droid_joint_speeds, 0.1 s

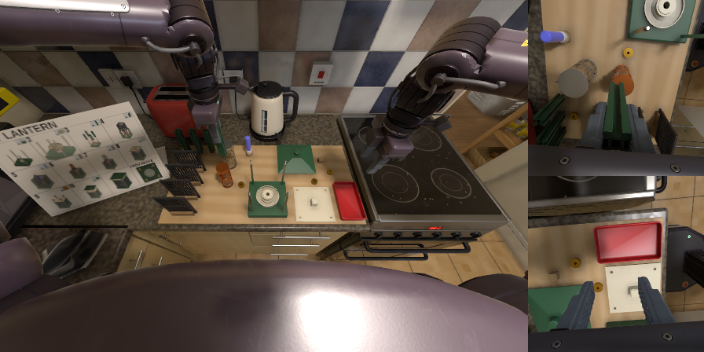R joints 135 58 -131 114 -80 20 49, 434 -301 222, -1 0 -100, -100 0 1, 48. L joints 129 27 -122 98 -73 32 67, 498 135 262, 0 0 -100, -100 0 0, 20. Torso joints 840. Base. Head 0 57. Camera 126 -1 628, 54 0 -84, 0 -100 0

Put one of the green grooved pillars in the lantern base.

[0.02, 0.01, 0.00, 0.00, -0.02, 0.01, -0.01, 0.56, 0.25, -0.46, 0.08, 0.05, 0.21, 0.32, 0.56, 0.90, -0.007, 0.000, 0.000, 0.00, 0.00, 0.00]
